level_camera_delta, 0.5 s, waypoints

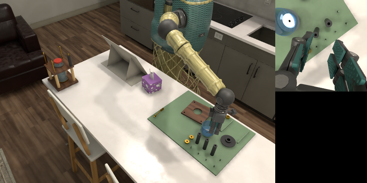R 423 1016 822, 1 100 1, -27 1 -96, 40. Base. Camera 1250, 0 67 74, 100 -1 0

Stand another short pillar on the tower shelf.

R530588477499500500500 B500500500
